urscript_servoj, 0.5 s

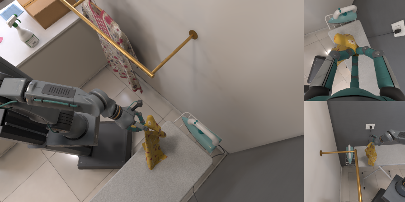R joints 5 -5 116 -23 37 91, 512 -71 1278, 59 -18 -79, -15 -98 11, 3, tips 0 -4 144, 9 8 143, -10 8 143. Torso joints 595. Camera 603 -252 2085, -6 35 -94, 100 -1 -7
servoj([0.0884, -0.0947, 2.0333, -0.4019, 0.6511, 1.5893])
rq_move(250)
set_thumb([0.000, -0.004, 0.144])
set_index([0.009, 0.008, 0.143])
set_middle([-0.010, 0.008, 0.143])
set_torso([0.595])

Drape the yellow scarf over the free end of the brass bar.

servoj([-0.1235, -0.3192, 1.9223, -0.4625, 1.0144, 1.4359])
rq_move(255)
set_thumb([0.000, 0.007, 0.138])
set_index([-0.002, -0.001, 0.136])
set_middle([0.001, 0.000, 0.136])
